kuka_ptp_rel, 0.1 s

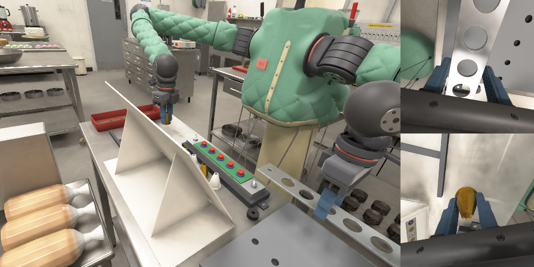R joints 103 43 -113 130 -92 73 -35, 569 -112 914, 0 1 -100, -87 -50 -1, 28. L joints 120 94 -121 133 87 -91 -47, 489 496 964, 0 0 -100, 100 5 0, 52. Torso joints 641. Camera 889 601 1273, -50 -73 -47, -84 53 7

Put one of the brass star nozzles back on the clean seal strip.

R: PTP_REL {A1 -0.20, A2 -2.60, A3 0.96, A4 -0.48, A5 0.58, A6 0.14, A7 2.07}
R: GRIP(22.4)
L: PTP_REL {A1 -0.03, A2 -0.04, A3 -0.04, A4 -0.06, A5 -0.02, A6 0.06, A7 -0.02}
L: GRIP(41.6)
